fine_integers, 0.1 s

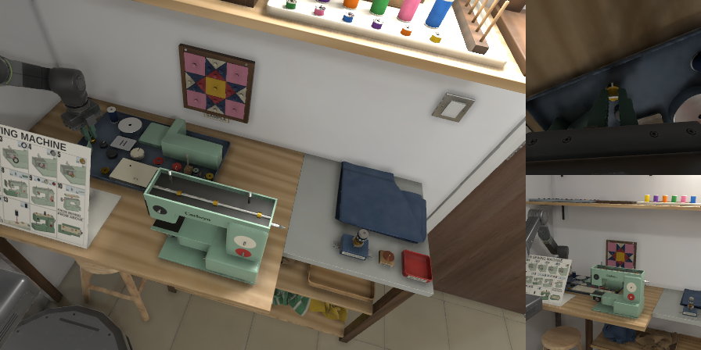R 676 55 38, 0 0 -100, 95 -31 0, 13. Base. Camera -12 -621 892, 64 5 -77, 22 -97 12
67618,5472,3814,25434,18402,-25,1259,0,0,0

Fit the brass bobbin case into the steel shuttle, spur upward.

67590,5012,6232,25471,18428,76,31,-4,1,-2
